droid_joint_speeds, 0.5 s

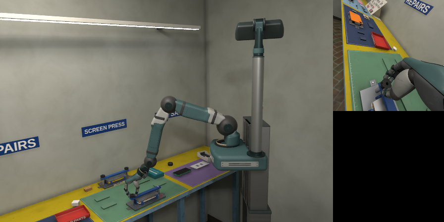R joints 0 62 104 -23 9, 620 18 82, 2 10 -100, 99 -13 1, 21, tips 8 28 124, 23 63 125, 4 65 125. Torso joints 873. Base. Camera 255 1477 871, 9 -98 -19, -100 -9 -4

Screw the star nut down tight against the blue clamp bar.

[0.05, 0.18, 0.20, -0.81, 1.31, 0.95, 0.007, -0.001, 0.000, -0.001, -0.002, -0.002, -0.001, -0.002, -0.003, 0.000, 0.000, 0.000, 0.000]
